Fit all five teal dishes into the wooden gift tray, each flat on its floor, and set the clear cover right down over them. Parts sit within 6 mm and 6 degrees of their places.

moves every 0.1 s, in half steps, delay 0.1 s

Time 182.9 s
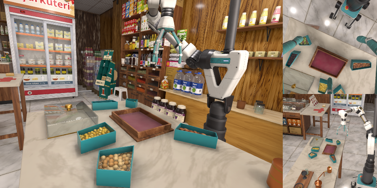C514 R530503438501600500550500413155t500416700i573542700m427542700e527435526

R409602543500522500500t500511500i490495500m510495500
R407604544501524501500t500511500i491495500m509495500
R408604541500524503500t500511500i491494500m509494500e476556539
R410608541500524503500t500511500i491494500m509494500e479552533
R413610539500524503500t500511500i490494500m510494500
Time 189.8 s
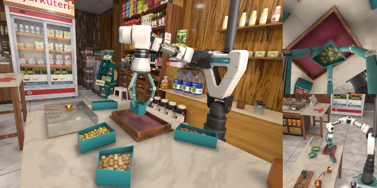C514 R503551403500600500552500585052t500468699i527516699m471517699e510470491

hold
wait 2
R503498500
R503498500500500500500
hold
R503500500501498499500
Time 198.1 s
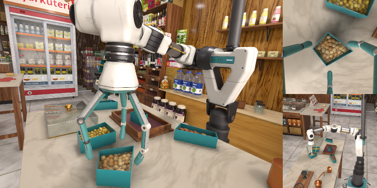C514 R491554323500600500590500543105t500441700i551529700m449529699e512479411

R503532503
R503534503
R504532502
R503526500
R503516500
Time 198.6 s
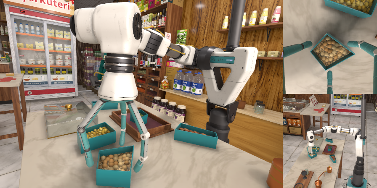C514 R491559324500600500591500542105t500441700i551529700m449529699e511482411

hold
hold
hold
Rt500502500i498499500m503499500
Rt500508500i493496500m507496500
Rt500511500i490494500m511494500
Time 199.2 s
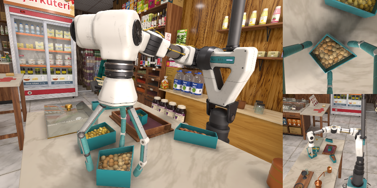C514 R491562324500600500591500543105t500441700i551529700m449529699e511483411

Rt500511500i490494500m510494500
Rt500501500i497499500m504498500
Rt500506499i491495499m510494499
Rt500512498i483491498m518489498
Rt500514498i481490497m519488497
R503494500i483490498
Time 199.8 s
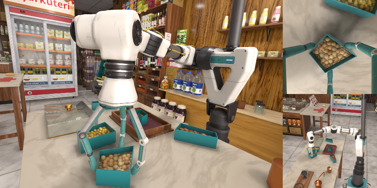C514 R491562324500600500590500543088t500449700i543525700m456526699e511483411

R504468502
R510436507500498500500m518488498
R520410531500492500500i484491498
R533404557500482500500
R546422588501474499500
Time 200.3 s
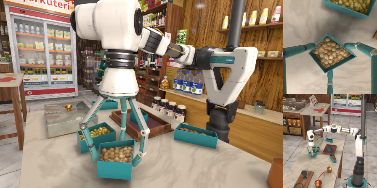C514 R491557324500600500590500543086t500450699i542524699m457526699e510479413

R555446610501468499500e446436609
R561470623501464499500m518487498
R567486629501462499500
R568494630501462499500
R568496630501462499500
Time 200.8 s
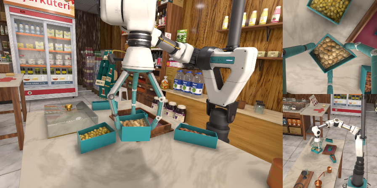C514 R502545345499600500579501562086t500450699i542525699m456525699e500466435

R567496629501462499500
R567498629501460499500
R567500626501462499500
R564502620501464499500
R555508604501474499500e489502580
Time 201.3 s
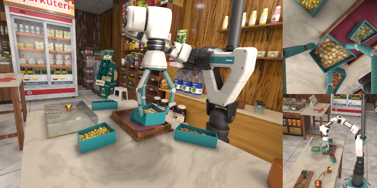C514 R513545368499600499562501578086t500450699i542525699m456525700e494463457

R546514586501482499500e493502566
R530512554i485490498m518486497
R517506528
R508500509503498500500
hold
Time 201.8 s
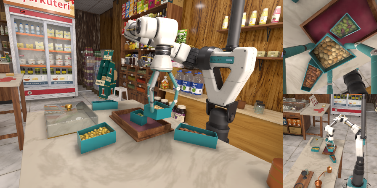C514 R523547387500600499549501587086t500450699i542524700m456525699e492463470

R503498500
hold
R503500500501498499500
R500506500501496499500
R500510500500496497500
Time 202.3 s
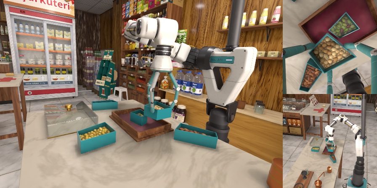C514 R523548387500600500548500587086t500450699i542524700m456525699e492463469

R500512500
R501512499500498500500
R503512500
R503512500
R500512503
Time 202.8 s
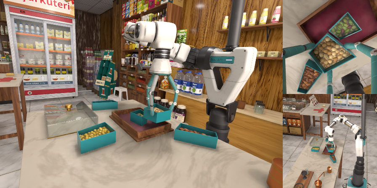C514 R522550387501600500547499588086t500450699i542524700m456525699e492465469

R498512504
R496512504i486489498m517486497
R497512503
R499512501
R501512501
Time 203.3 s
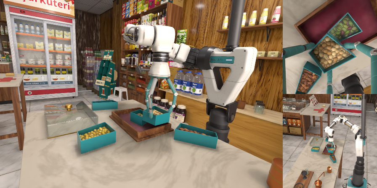C514 R521554388501600501547499588086t500449699i542523700m456524699e491466470

R503514500i486492498
R503516500
R504520499
R504520499
R504520499
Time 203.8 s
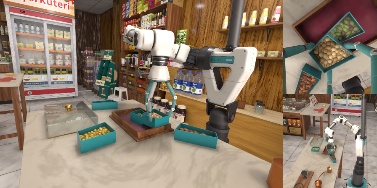C514 R521557388501600500547499588086t500449699i542523700m456524699e491468469

R504516499
R504512499
hold
hold
hold
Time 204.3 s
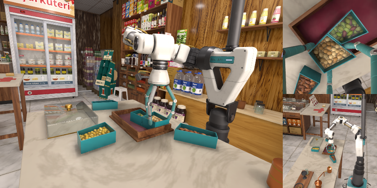C514 R521560388501600500547499588086t500449699i542523700m456524699e490470469

R503500500t500511499i490494498m513490498
Rt500504500i496498500m504497500
Rt500499500i501500500m499500500
Rt500499500i501501500m499501500
Rt500498500i502501500m499501500
Rt500498500i502501500m498501500
Rt500495500i506504500m495502500
Rm496502500
Rt500498500m498502500
Ri501502500
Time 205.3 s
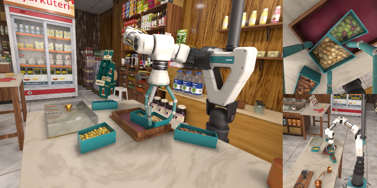C514 R522561388501600501547499588100t500443699i549527699m450527699e490470469

R501494499
R503480500
R503464500
R504454499
R504454499
R501466499
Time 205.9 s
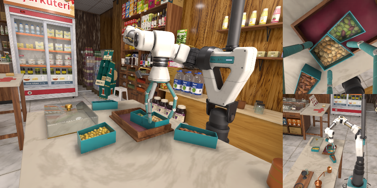C514 R522557388501600500547499588101t500443699i549528699m451528699e490468469

hold
hold
hold
hold
R527490491499500501500t500504500i498498500m503499500e503490492
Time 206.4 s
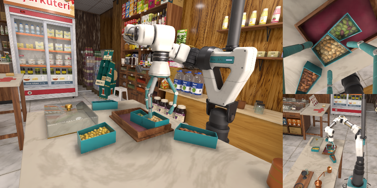C514 R521553388501600500547499588101t500443699i549528699m451528699e491467470

R552484482494502503500t500509500i493496500m508496500e509478478
R583482470491504505500t500513500i490494500m511494500
R604486462485506508500t500513500i489494500m510494500
R616492458483506511500t500512500i490494500m510494500
R622498459480506510500t500512500i490494500m510494500
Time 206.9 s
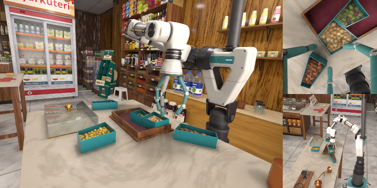C514 R533550383497600495549506587074t500458699i538522700m462522699e493462464

R621502460480506510500t500511500i490494500m510494500
R615506463480506510500t500511500i489494500m510494500
R598516467484506509500t500503500i496498499m504498499
R578524475488504505500t500515496i481489494m519489494
R550520484t500503500i497498500m503498500
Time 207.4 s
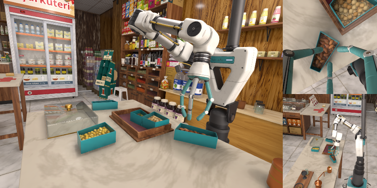C514 R555552375489598483551520583043t500472699i524514699m475514699e500455446

Rt500508498i490494498m509495498
R510502496499500501500t500517495i479488493m521488493
Rt500497502i504502502m497502502
Rm490506504
hold
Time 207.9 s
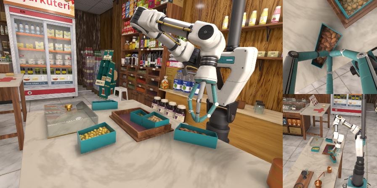C514 R559554373488597481552522583013t500484697i510505697m490506697e503454439

hold
Rt500499500
hold
R501500499
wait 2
R501512499e499500501
R503524500e499506496
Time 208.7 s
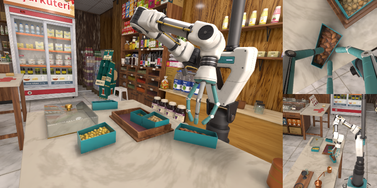C514 R559554373488597481552522583035t500476700i521512700m479512699e503455439

R503534500
R503534500
R503532500
R503526500
R503518500
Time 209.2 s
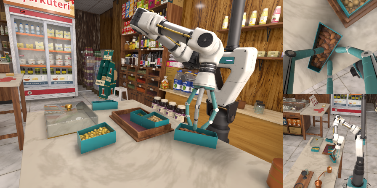C514 R559560373488597481552522583036t500476700i521512700m479512699e503456437

hold
hold
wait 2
Rt500506500i495498500m504498500
hold
Rt500506500i495497500m504498500
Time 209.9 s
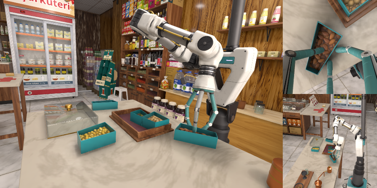C514 R559562373488597481552522583034t500477700i520511700m480512699e502458436

Rt500506500i495497500m504497500
Rt500506500i495497500m504497500
Rt500506500i495497500m504498500
Rt500506500i495497500m504498500
Rt500506500i495497500m504498500
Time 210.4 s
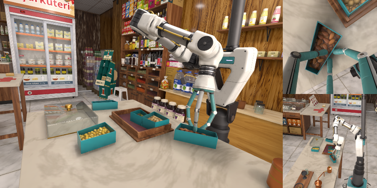C514 R559562373488597481552522583016t500488700i512507700m486508699e502458436

Rt500506500i494496499m504497500
Rt500506500i494495499m505497500
Rt500506500i494495499m505497500
Rt500505499i494495499m505496499
Rt500502499m506495499
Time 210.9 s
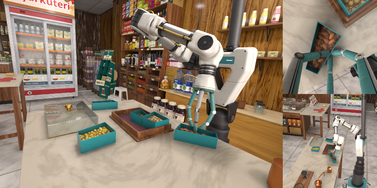C514 R559562373488597481552523583007t500493701i508507701m490507700e502457437

Rm506495499
Rm506495499
Rt500509497i492493496m507494496
Rt500515494i485489492m513490492
Rt500519492i479486489m519487489
hold
Rm518487491
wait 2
R501468499
R496438498500494500500
R483414499500472500500
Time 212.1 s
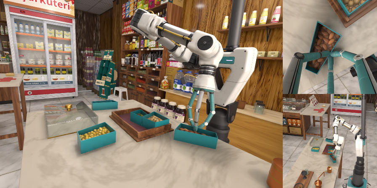C514 R559562373488598481551522583000t500494700i504506700m495505699e502457437

R467414503500448500500
R453430502500428500500
R443448503500420500500
R438466503500416500500e459550589
R436478501500414500500e464556579
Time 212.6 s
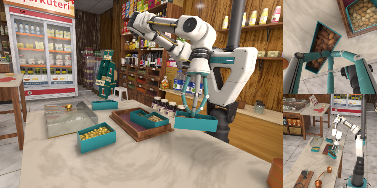C514 R552547373495598479522522595000t500494700i504506700m495505699e497458452

R433484501500414500500e469556572
R433490501500414500500e473556560
R432494500500414500500
R432496500499414501500
R434498498499414501500
